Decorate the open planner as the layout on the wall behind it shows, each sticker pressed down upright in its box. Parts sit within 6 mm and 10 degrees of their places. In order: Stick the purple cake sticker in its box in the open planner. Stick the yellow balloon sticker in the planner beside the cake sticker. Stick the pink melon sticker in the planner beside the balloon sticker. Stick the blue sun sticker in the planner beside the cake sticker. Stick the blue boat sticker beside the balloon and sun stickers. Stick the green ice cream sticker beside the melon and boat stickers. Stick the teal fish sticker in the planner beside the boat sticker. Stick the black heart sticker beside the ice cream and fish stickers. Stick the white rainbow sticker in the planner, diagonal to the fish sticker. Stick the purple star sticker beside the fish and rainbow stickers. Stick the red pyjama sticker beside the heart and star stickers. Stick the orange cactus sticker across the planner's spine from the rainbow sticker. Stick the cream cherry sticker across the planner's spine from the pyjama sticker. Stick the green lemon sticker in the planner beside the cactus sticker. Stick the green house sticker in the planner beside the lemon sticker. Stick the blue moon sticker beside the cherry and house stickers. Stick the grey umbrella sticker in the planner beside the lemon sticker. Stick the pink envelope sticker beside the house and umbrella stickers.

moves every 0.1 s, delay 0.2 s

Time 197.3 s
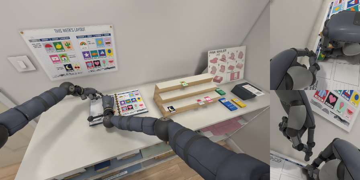C542 R445642381470564571497425566000t516542624i516553626m507545563r490543556l478542551e532603304 L429641377502600503445504417000t533422594i529390622m506459564r490463559l478462554e390578282 E491542

L498515496
L493516495e499504497
L490518493i499501500
L491517494i498504501
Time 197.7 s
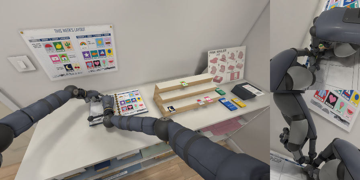C542 R445642381470564571497425566000t516542624i516553626m507545563r490543556l478542551e532603304 L432646376502600504445504417000t533422594i530389621m506459564r490463559l478462554e392581282 E491542

Li496507503
Li495512506
Li494514507
R500501501 Li494515507
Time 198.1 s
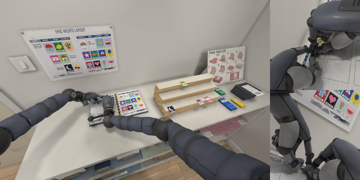C542 R445643381470564571497425566000t516542624i516553626m507545563r490543556l478542551e531603305 L429649376505600506444508417000t533422594i533380616m506459564r490463559l478462554e390582281 E491542

Li493515506
Li493515506
Li493517507
R499501501 Li493519507
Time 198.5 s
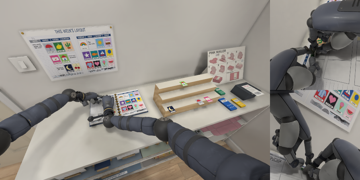C542 R445643382470564571497425566000t516542624i516553626m507545563r490543556l478542551e531603305 L429648376505600507444508417000t533422594i532381617m506459564r490463559l478462554e390582281 E491542

Li493520507
L495512498495499504500
Li493521507
Rt502510496i502490496 L495513498i494522507
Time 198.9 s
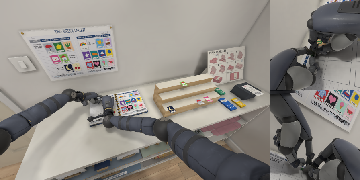C542 R445643381470564571497425566000t516542624i516553626m507545563r490543556l478542551e531604305 L430648376505600507444509418000t533422594i530383618m506459564r490463559l478462554e390582281 E491542

Rt501504498i501496499 Li494523507
R500501502t500499500i500502501 Li494521506
Rt500497500i500503501 Li494522506
Rt500496500i499504500
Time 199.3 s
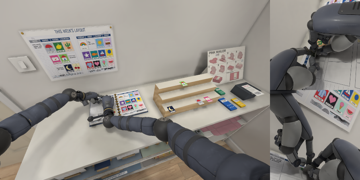C542 R445643381470564571497425566000t516542624i517553626m507545563r490543556l478542551e531604305 L430648376505600507444508418000t533422594i529385619m506459564r490463559l478462554e390582281 E491542

Rt500495500i499506500 Li494522506
R499502501t499491500i498514500m500499503r500499502l500499502
Rt499489500i499511500m500499507r500497504l500499503 Li494523507
Rt499489500i499510499m500499505r500498506l501498505
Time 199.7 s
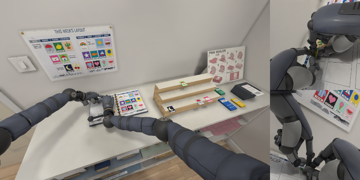C542 R445643382470564571497425566000t516537624i516555626m507545563r490543556l478542551e531603305 L430648376505600507444509418000t533422594i529386619m506459564r490463559l478462554e390582281 E491542

Rt498489500i499506499m500498505r500499504l500499503 Li495524507
Rt497489501i499502500m500499504 Li495526507
R499501499i499499501r500500502l500500502
R500499498t497489502i500497501m500500502r500500502 Li494527506
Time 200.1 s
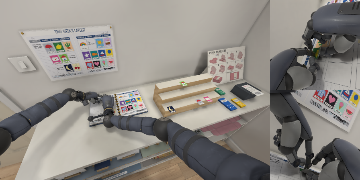C542 R445642382470563571497425566008t516532623i515567625m507543569r490540562l478540556e531603305 L430648376505600507444509418000t533422594i529387620m506459564r490463559l478462554e390582281 E491542

R500499497m500501502r500500502
R500499495r500500502l501500501
R501499492t497493501r500500502 Li494527506
R502498490m499501501
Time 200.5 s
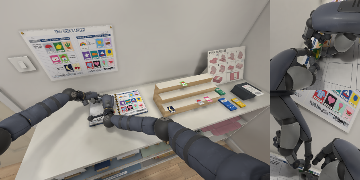C542 R445641382470563571497425566011t516528624i515566626m507542572r490540564l478540558e532603305 L430647376506600507444509418000t533422594i529388621m506459564r490463559l478462554e390582281 E491542

R502498491t499497501l500499501
R502497491t500499501 Li495528506
R507492491t501504500 L496510499
R515486491499499499500t502507500 L502501502
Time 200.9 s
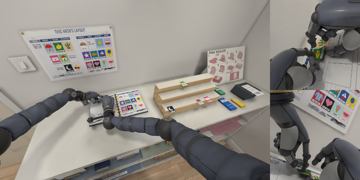C542 R446640378470564571497425566017t513523625i515565626m506544574r490540566l479540558e535605305 L430647376505600507444509417000t533422594i528389621m506459564r490463559l478462554e390582281 E491542

R526481493499499498500t502506499e537494511 L505494502i496526504
R537476495499499497500e545490512 L504490498i498523502
R544475496e550488510 L503493494
R548474498499499498500 L503497491i501496500
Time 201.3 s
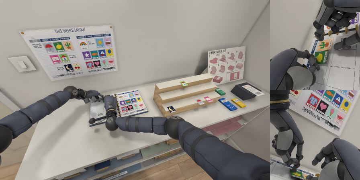C542 R454634373470565570496426567012t515528625i515565626m506544574r490540566l478539559e547604307 L432645377504600505444506417000t533422594i524406626m506459564r490463559l478462554e391580282 E491542

R549476499 L501507490i504482498
R550478501499500498500 L498516493i504480497
R550479502499500497500 L496516496i503485497
R549480502e549478495 L497514497i502491498
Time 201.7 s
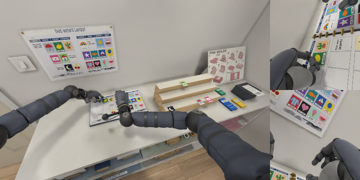C542 R474623371471567569492427568011t515529624i515565626m506544574r490540566l478539559e569599310 L433644373502600503445503417000t533422595i525410626m506459564r490463559l478462554e389579281 E491542

R549483503500499498500 L501507499i501492498
R550484505499499498500 L506497501i501492497
R551485504 L509492498i501492497
R551483503499500498500 L507493491i501496498
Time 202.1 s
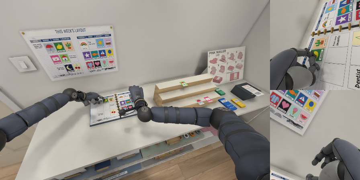C542 R495614372473568568489427568011t515529624i515565626m506544574r490540566l478539559e590590308 L432646373503600504445506417000t533422594i528393622m506459564r490463559l478462554e388580280 E491542

R551484501500499498500 L501502488i500502501
R551485501500499498500 L495512491
R552488503499499498500 L494514496
R552489505499500498500 L497509499i499502501
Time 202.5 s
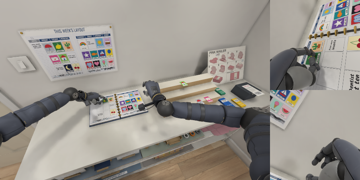C542 R517607373474569567487428569011t515529624i515565626m506544574r490540566l478539559e609580299 L434645369502600503445503417000t533422594i529387620m506459564r490463559l478462554e387579279 E491542

R552491504499500498500 L501502500i498505502e500497501
R552492504499499498500 L504494502e501492505
R553494505499499498500 L503488502i499506502
R554495505 L500484499i500504501
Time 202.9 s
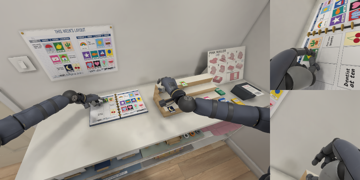C542 R540602374476571566484430569011t515529624i515565626m506544574r490540566l478539559e624570285 L433647369503600504445505417000t533422594i529386620m506459564r490463559l478462554e386580278 E491542

R553497504499500498500 L493483493i501500500
R553499504499499497500 L486485487
R551502506 L483490486i500498500
R548506507499499498500 L485495487
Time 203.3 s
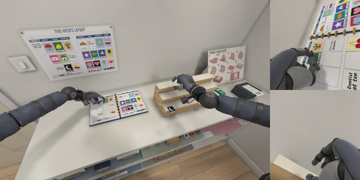C542 R563600376477572565482431570011t515529624i515565626m506544574r490540566l478539559e632562271 L433641368502600503445503417000t533422594i529392622m506459564r490463559l478462554e384576277 E491542

R537509507499500498500 L491499491
R523510507499500498500 L496501497
R509508505 L499501500
R502504502500500499500
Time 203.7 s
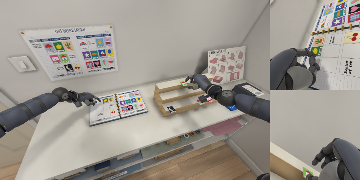C542 R583602378479574564478433571011t515529624i515565626m506544574r490540566l478539559e635558264 L427638362502600503445503417000t533422594i529390622m506459564r490463559l478462554e379575271 E491542

hold
hold
R500501501
R499508506502501501500
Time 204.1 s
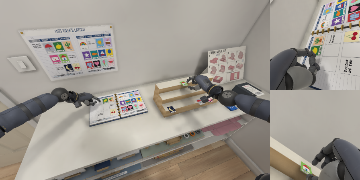C542 R586604380480574564477433571011t515529624i515565626m506544574r490540566l478539559e635559264 L427638362502600503445503417000t533422594i529390622m506459564r490463559l478462554e379575271 E491542

R498515511503501501500
R496515513503501501500
R496509512503500501500t500503500i501494500
R497504508t500504500
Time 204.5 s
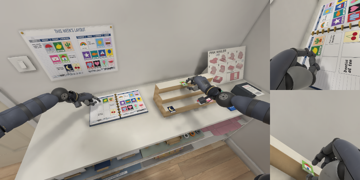C542 R585607382480573566478431569011t515529624i515565626m506544574r490540566l478539559e634562267 L427638362502600503445503417000t533422594i529390622m506459564r490463559l478462554e379575271 E491542

R499502504501500500500t500504500i501493500
R500500500t500504500i501494500
Rt500504500i501494500
R500500498t500504500i501494499
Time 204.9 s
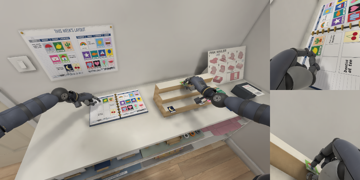C542 R584610386479571568479429567004t515532624i516559626m506544574r490540566l478539559e632565270 L427638362502600503445503417000t533422594i529390622m506459564r490463559l478462554e379575271 E491542

R501499498t500504500i500498499
R501499497t500504500
R501498497t500504500i500499500
Rt500505500i500499500
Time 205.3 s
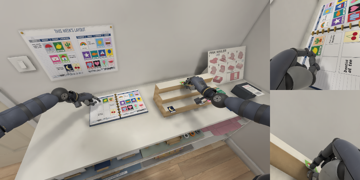C542 R584610385479570568479429567000t515537624i517555626m506544574r490540566l478539559e632565270 L427638362502600503445503417000t533422594i529390622m506459564r490463559l478462554e379575271 E491542

R500497500t500501499i500497499
Rt500505498i501492497m500500499r500500499
Rt501508497i502489496m500500497r500500497l501500497
Rt501510496i502489496
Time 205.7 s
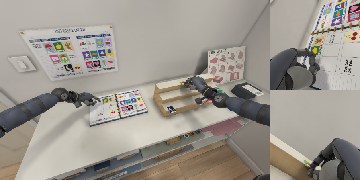C542 R584609385479571568479429567000t515541625i516555626m506544574r490540566l478539559e633564269 L427638362502600503445503417000t533422594i529390622m506459564r490463559l478462554e379575271 E491542

Rt501510496m500500497r500500497
R500499499m501500497r500500497l501501498
R500495499m501500497l501501498
R500490499m500500497r500500497l500500498
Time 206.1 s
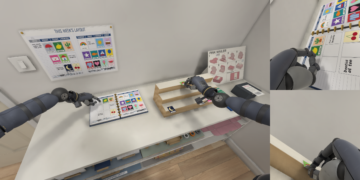C542 R584609385479570568479429567000t516542623i517553625m506544571r490540563l479539556e633564269 L427638362502600503445503417000t533422594i529390622m506459564r490463559l478462554e379575271 E491542

R501483497m500500497r500500497l500500498
R500477496m500500497l500500498
R492477496501501501500i502490496m500500497r500501497l500501498
R480483495
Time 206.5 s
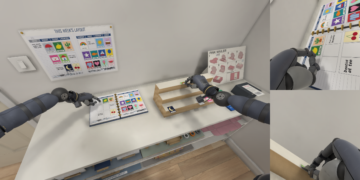C542 R584605384479571568479429567000t516542623i517553625m506544567r490540560l479540554e633562268 L427638362502600503445503417000t533422594i529390622m506459564r490463559l478462554e379575271 E491542

R465488494500501501500m500501498l500501499
R452492493500502502500i501490496m500501498r499501499l500501499
R446496492
R445500492501501501500e488509527
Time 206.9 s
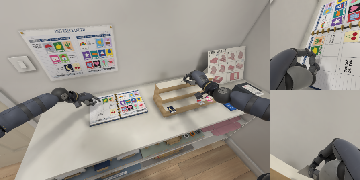C542 R576597382479570569481428567000t516542623i518552625m506544564r491541557l479541552e633560268 L427638362502600503445503417000t533422594i529390622m506459564r490463559l478462554e379575271 E491542

R444502493501501501500t501509497r500502499
R444504494501501501500
R444507493500502501500
R445509493500502502500
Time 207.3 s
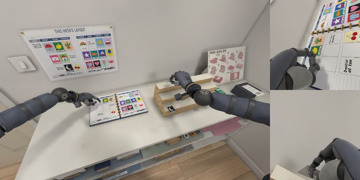C542 R553596379479569570484427567000t516542623i517552625m506545563r490542556l478542551e628565279 L427638362502600503445503417000t533422594i529390622m506459564r490463559l478462554e379575271 E491542

R445510493
R446511494501501501500
R446512494501501501500e459522532
R446514494501501501500e456521529
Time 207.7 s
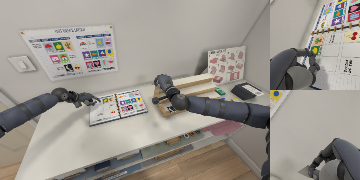C542 R529600376479568570487427567000t516542623i517552625m506545563r490543556l478542551e616574294 L427638362502600503445503417000t533422594i529390622m506459564r490463559l478462554e379575271 E491542

R446515494501501501500e453523525
R446517494500501501500e450524521
R447518494500502501500e449524516
R448519494501502502500e448521512
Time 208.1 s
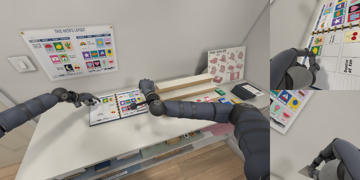C542 R505606373480567572489426566000t516542623i517552625m506545563r490543556l478542551e597583307 L427638362502600503445503417000t533422594i529390622m506459564r490463559l478462554e379575271 E491542

R448521494
R449522494501501501500
R450524494500501501500
R451525494500501502500e448516496
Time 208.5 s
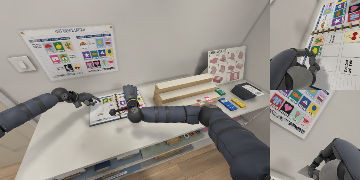C542 R483614371480566572492425566000t516542623i517552625m506545563r490543556l478542551e575593312 L427638362502600503445503417000t533422594i529390622m506459564r490463559l478462554e379575271 E491542

R452527494501501502500e448520488
R455528495501501501500e450523481
R465529496501502501500e458518481
R476526497e469510486
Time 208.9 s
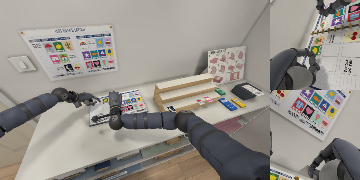C542 R461625369480565573495425566000t516542623i517552625m506545563r490543556l478542551e552601310 L427638362502600503445503417000t533422594i529390622m506459564r490463559l478462554e379575271 E491542

R488521498500500501500
R497516499
R501513498
R502511497
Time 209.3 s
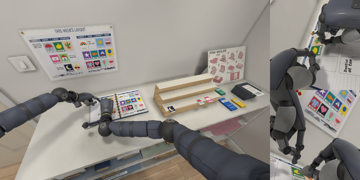C542 R450636367481564574497424565000t516542623i517552625m506545563r490543556l478542551e538607303 L427638362502600503445503417000t533422594i529390622m506459564r490463559l478462554e379575271 E491542

R501509497
R501507498
hold
R501501499
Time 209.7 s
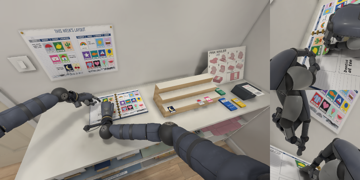C542 R450641366480564574497424565000t516542623i517552625m506545563r490543556l478542551e538609302 L427638362502600503445503417000t533422594i529390622m506459564r490463559l478462554e379575271 E491542

hold
hold
L507502500
L513504500
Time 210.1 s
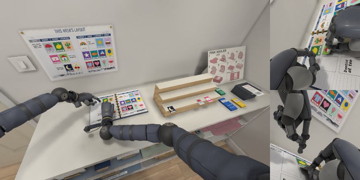C542 R450642366480564574497424565000t516542623i517552625m506545563r490543556l478542551e538609301 L427638362502600503445503417000t533422594i529390622m506459564r490463559l478462554e379575271 E491542

L518507500
L519510500
L517512500
Rt502509497 L511512500
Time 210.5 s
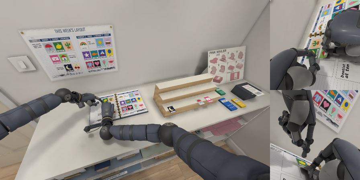C542 R450642366480564574497424565000t516542623i517552625m506545563r490543556l478542551e538609301 L432640362502600503445503417000t533422594i529390622m506459564r490463559l478462554e381576273 E491542

L503513498e502503501
L498515496e500503498
L493515495i500499499e498505495
L490518493e498507494
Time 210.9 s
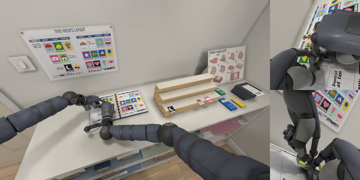C542 R450642366480564574497424565000t516542623i517552625m506545563r490543556l478542551e538609301 L437645362502600502444503417000t533422594i529390622m506459564r490463559l478462554e383578275 E491542

L491517495e499505496
Li497509504e501502500
L496512498497499502500i495512506
Li494514506
